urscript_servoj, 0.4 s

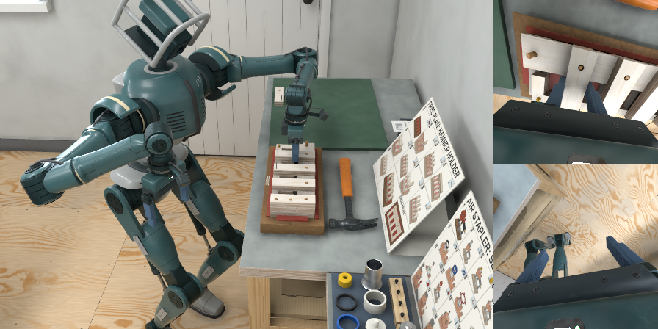R joints 104 78 -81 121 -75 108 -134, 344 -338 1042, 0 0 -100, 0 -100 0, 110. L joints 92 46 -86 114 93 -95 98, 410 168 951, 0 1 -100, 49 -87 0, 37. Torso joints 351. Base. Camera 1142 -1074 1899, -49 66 -56, 81 58 -3
servoj([1.8238, 1.3544, -1.4087, 2.1049, -1.3052, 1.8912, -2.3430]) # right
rq_move(0) # right
servoj([1.5980, 0.7989, -1.4939, 1.9850, 1.6252, -1.6564, 1.7051]) # left
rq_move(169) # left
set_torso([0.351])
set_base([0.000, 0.000, 0.0000])

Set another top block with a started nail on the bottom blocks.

servoj([1.5977, 0.8005, -1.4937, 1.9865, 1.6251, -1.6562, 1.7050]) # left
rq_move(140) # left
